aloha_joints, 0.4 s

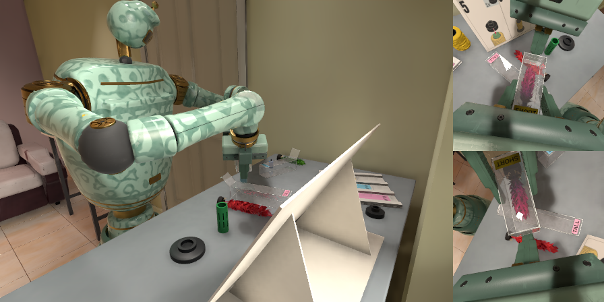R joints 90 21 -78 88 -114 100 -81, 497 -5 910, -18 35 -92, 90 44 -1, 0. L joints 71 44 -60 128 93 -87 -141, 459 72 934, 28 -53 -80, -88 -47 0, 44. Torso joints 248. Base. Camera 747 -593 1178, -43 85 -30, 90 44 -4
[1.233, 0.773, -1.045, 2.241, 1.628, -1.514, -2.460, 0.40, 1.571, 0.365, -1.363, 1.541, -1.988, 1.739, -1.416, 0.00, 0.248, 0.000, 0.000, 0.000]

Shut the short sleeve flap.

[1.232, 0.773, -1.045, 2.242, 1.627, -1.514, -2.460, 0.34, 1.568, 0.341, -1.364, 1.550, -1.997, 1.730, -1.380, 0.01, 0.248, 0.000, 0.000, 0.000]
